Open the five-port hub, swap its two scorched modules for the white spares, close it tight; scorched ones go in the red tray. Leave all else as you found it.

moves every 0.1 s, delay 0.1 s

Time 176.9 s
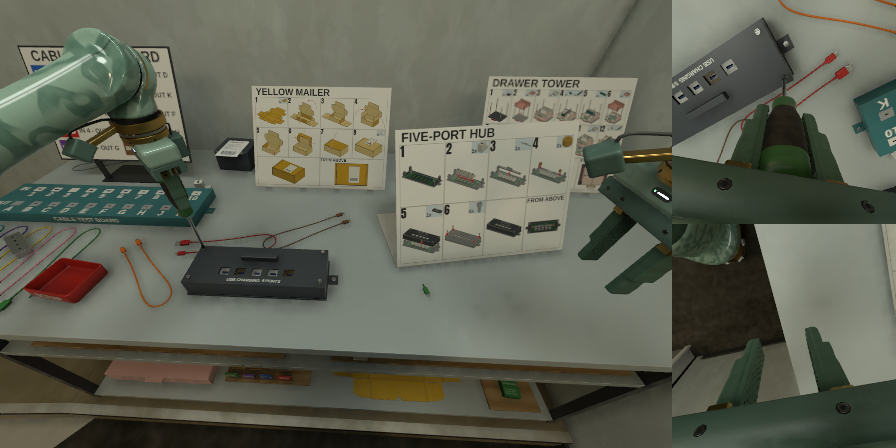C542 R581561299500600500505500600039e633524252 L427571346500600501422499562029e387537289

L499507500500441499500
L499507500499442500500
L499506499499442500500
L500506499500442500500
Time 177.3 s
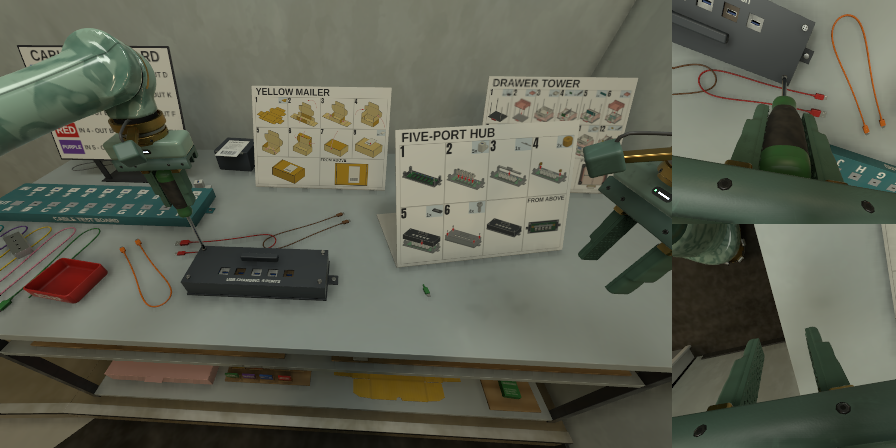C542 R581561299500600500505500600039e633524252 L427571346500600501402500478029e386531288

L500506499500441499500
L500506499499441499500
L500506499499441499500
L500506499499441499500
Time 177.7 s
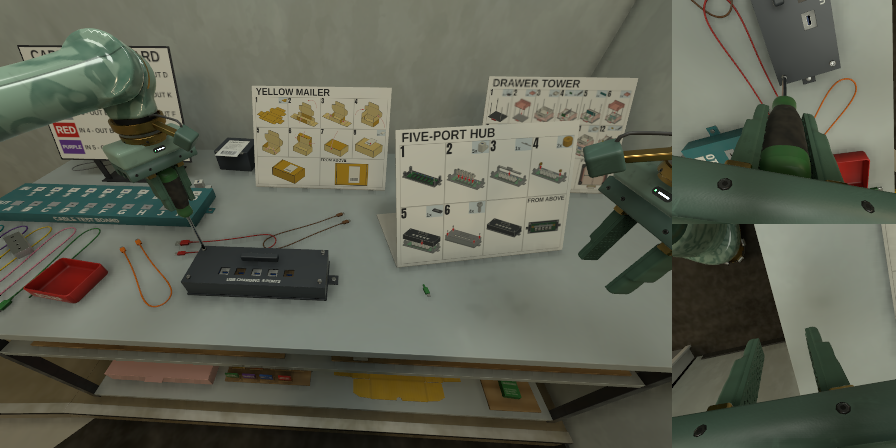C542 R581561299500600500505500600039e633524252 L427571346499600501456501410029e386526287

L500506499500441499500
L500506500500441499500
L500506500499442499500
L500507500500442499500e503487498
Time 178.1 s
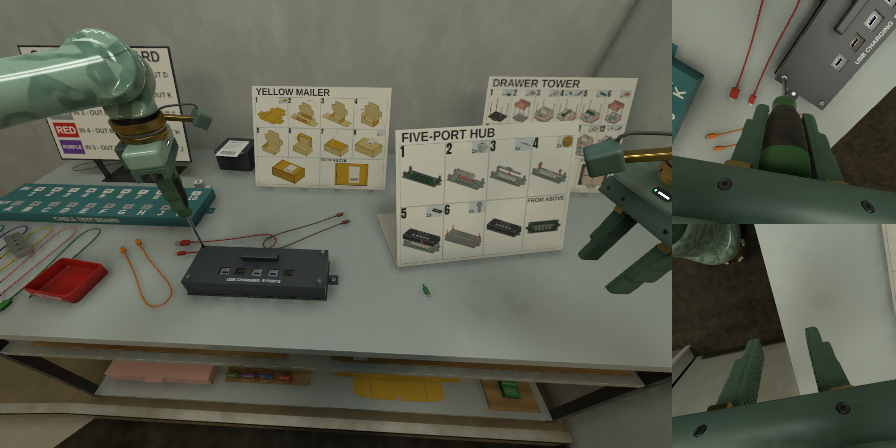C542 R581561299500600500505500600039e633524252 L427571346499600501543501410029e386521286

L500507500500441499500
L500507500500441499500
L500507500500441499500
L500507500500441499500
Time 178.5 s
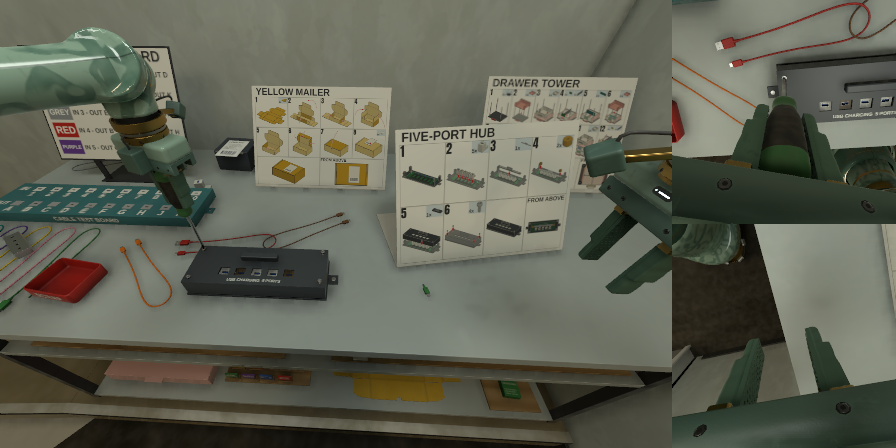C542 R581561299500600500505500600039e633524252 L427571346499600500597501476029e388514285

L499507500501441499500
L499507500501441499500e499499499
L499507500500441499500e497504499
L499507500500441499500e498504500
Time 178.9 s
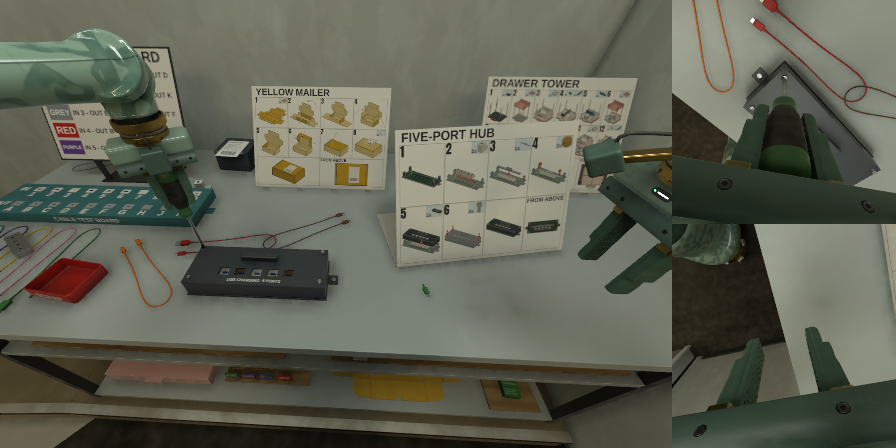C542 R581561299500600500505500600039e633524252 L427572346499600500579500561029e389511285

L499507499500441500500e501498500
L500507499500441500500
L499507499500442500500
L499506499500445499500e508484498
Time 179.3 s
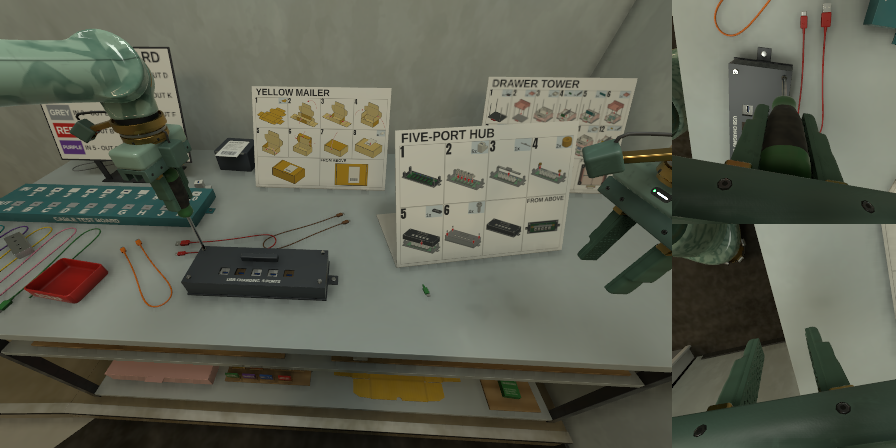C542 R581561299500600500505500600039e633524252 L427571347499600501503499600029e390509284

L499506499500465499500e508486499
L499506499499487500500
hold
hold
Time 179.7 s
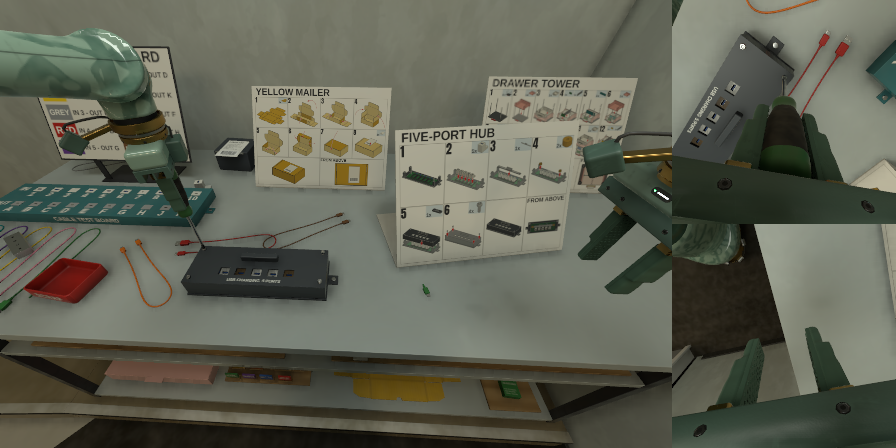C542 R581561299500600500505500600039e633524252 L427571346500600501462499592029e392503283

L499499500
L500493500499504500500
L501492500499523500500e495509501
L500495499500544500500e489519502
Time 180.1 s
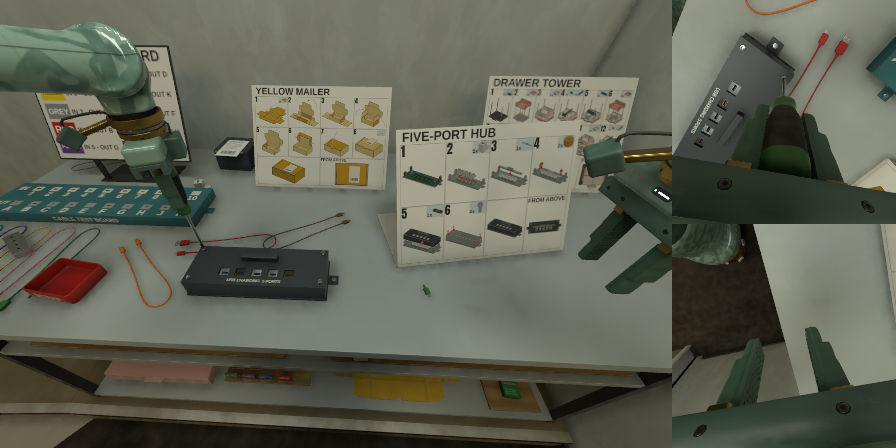C542 R581561299500600500505500600039e633524251 L427569346500600500469500595029e393502283

L498499499500552500500e491517502
L499500500500554500500
L501500500500554500500
L500499500499554500500
